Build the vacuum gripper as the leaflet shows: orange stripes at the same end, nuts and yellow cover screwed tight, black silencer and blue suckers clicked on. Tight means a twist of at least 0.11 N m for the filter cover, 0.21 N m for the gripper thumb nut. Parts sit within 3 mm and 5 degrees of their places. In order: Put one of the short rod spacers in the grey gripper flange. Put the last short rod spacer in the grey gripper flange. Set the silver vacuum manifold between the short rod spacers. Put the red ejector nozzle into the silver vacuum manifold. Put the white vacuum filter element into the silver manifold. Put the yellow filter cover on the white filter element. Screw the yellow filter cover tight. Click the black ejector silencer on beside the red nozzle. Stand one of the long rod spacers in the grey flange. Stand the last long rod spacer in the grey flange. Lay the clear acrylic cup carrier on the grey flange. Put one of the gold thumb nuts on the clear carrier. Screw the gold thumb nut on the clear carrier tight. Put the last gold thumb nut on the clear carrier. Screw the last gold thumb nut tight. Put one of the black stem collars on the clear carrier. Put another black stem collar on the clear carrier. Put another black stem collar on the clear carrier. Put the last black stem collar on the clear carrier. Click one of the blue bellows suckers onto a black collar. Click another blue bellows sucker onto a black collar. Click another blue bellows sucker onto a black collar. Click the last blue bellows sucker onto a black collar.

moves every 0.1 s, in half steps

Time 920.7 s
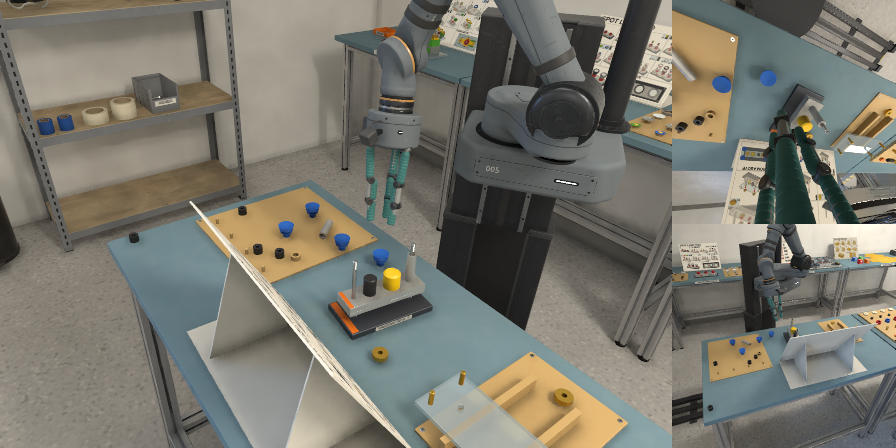C532 R526631471493597475599511513033e558510473

R472520543488468514500e455524557
R472520543490468515500e455524560
R472522543488468517500e455526566
R472522543488468517500e459534567
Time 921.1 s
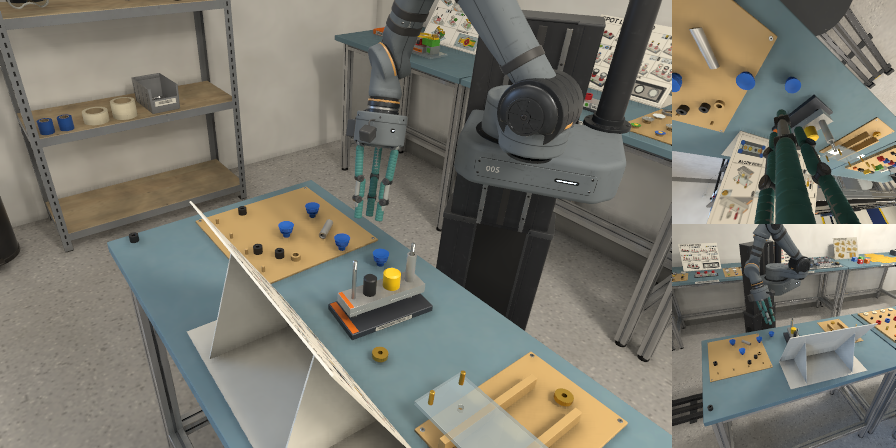C532 R520636480490593464591524535033e547516486

R472522543490470518500e460534569
R475520543490470521500e468534567
R472520543490470521500
R472520543490470521500
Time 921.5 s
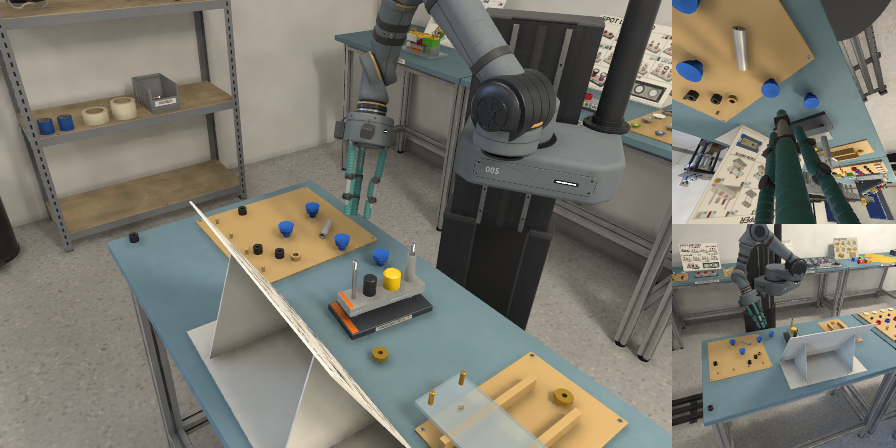C532 R514640490486588454576539552033e540524501

R474522542490472521500
R472522543491474522500
R472522543491474522500
R472520543491474522500
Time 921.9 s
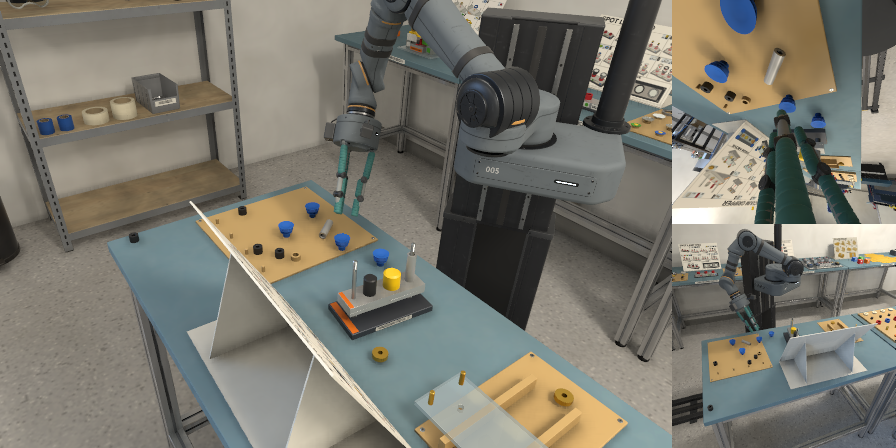C532 R509644498484582445559553561033e535535514

R474520542491474525500
R474522542492476527500
R474524542492476527500
R475524541492478527500
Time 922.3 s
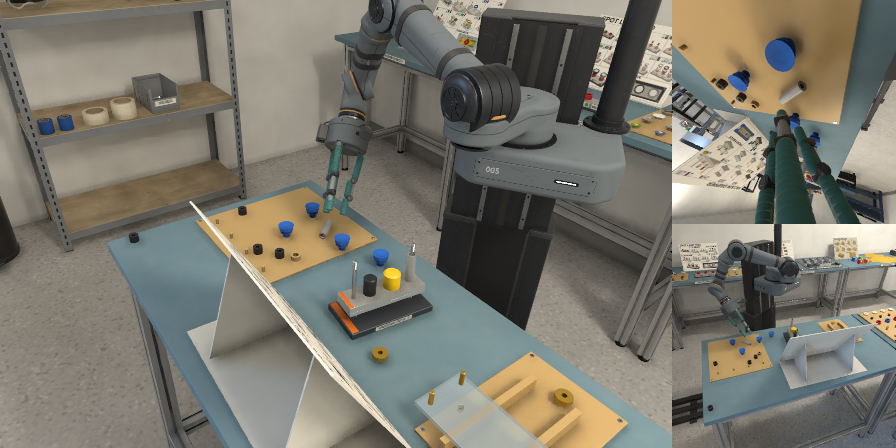C532 R502650508481573435532567567033e530547526

R481526532494484520500
R488524520498492510500
R496518507
hold
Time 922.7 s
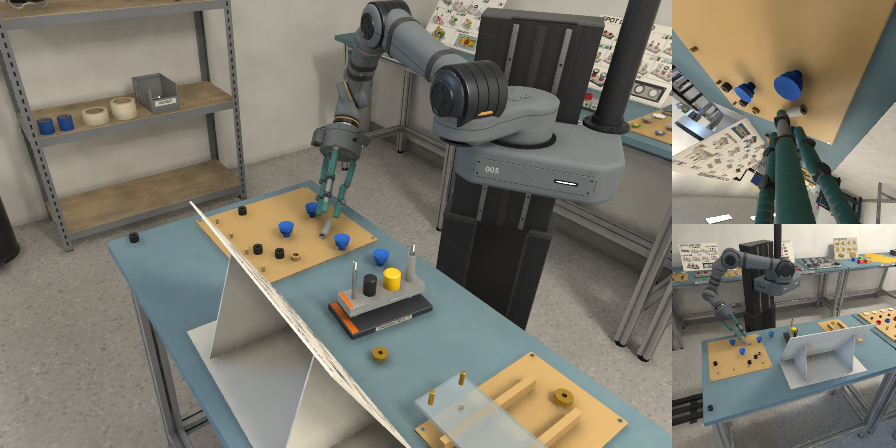C532 R499655513480570431519572567033e528555533

hold
hold
hold
hold
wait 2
